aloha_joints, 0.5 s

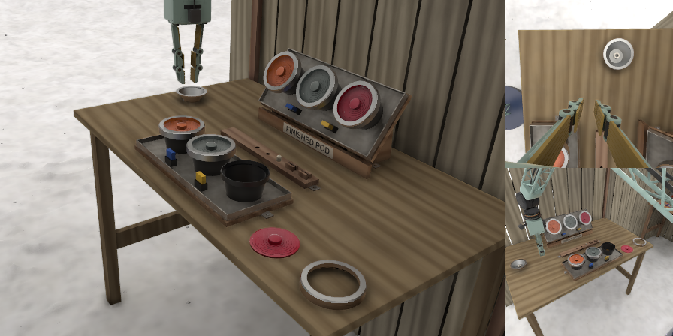R joints -17 58 79 -1 45 115, 916 265 151, -1 -1 -100, 99 -14 -1, 29. Torso joints 259. Base. Camera 106 -1147 679, 54 70 -46, 81 -59 5
[-0.293, 1.004, 1.374, -0.010, 0.780, 2.008, 0.17, 0.259, 0.000, 0.000, 0.000]

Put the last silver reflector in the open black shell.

[-0.371, 1.140, 1.038, 0.000, 0.964, 1.730, 0.17, 0.259, 0.000, 0.000, 0.000]
